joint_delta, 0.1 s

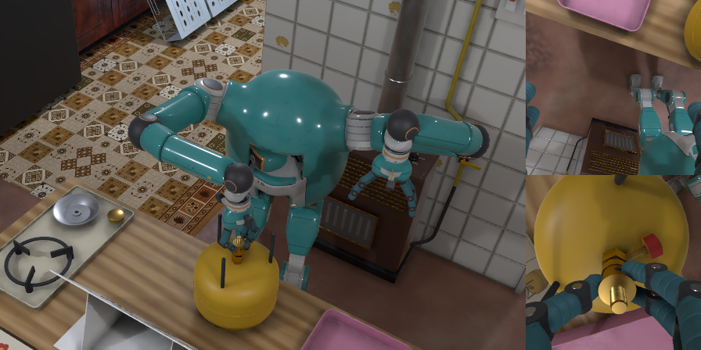R joints 123 44 -77 89 107 -92 -74, 490 -14 247, -3 3 -100, -84 54 4, 14, tips 0 -15 144, 12 15 146, -12 16 146. L joints 137 93 -74 104 -58 115 -41, 394 319 417, 0 0 -100, 0 -100 0, 126, tips 0 75 145, 12 -74 147, -12 -74 147. Torso joints 413. Base. Camera 1617 260 1524, -73 -15 -66, -25 96 7

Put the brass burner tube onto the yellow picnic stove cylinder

R514508479511506522786486t500522490i500483493m500479491 L499500500499499499499500 B500500500
